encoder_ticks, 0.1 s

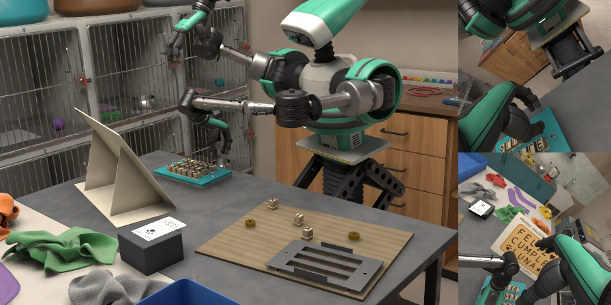R joints 128 39 -69 94 -95 107 -126, 478 -131 425, 0 0 -100, 100 0 0, 96, tips 15 -12 123, 21 106 124, 4 106 125, -13 107 122, -28 104 102. L joints 97 -5 -88 59 126 -98 -101, 402 -128 101, -3 -3 -100, 98 22 -3, 25, tips 15 -27 124, 24 -67 125, 7 -67 126, -10 -40 66, -22 -39 60. Torso joints 224. Base. Camera 1317 1323 667, -52 -79 -32, -82 56 -6
3499,2487,1268,3118,965,3263,609,96,15,-12,123,21,106,124,4,106,125,-13,107,122,-28,104,102,3155,1996,1048,2721,3486,929,902,25,15,-27,124,24,-67,125,7,-67,126,-10,-40,66,-22,-39,60,224,0,0,2048

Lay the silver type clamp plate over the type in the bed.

3499,2487,1268,3118,965,3263,609,96,15,-12,123,21,106,124,4,106,125,-13,107,122,-28,104,102,3155,1995,1048,2721,3486,929,902,25,15,-27,124,24,-67,125,7,-68,126,-10,-40,66,-21,-39,60,224,-12,52,2049
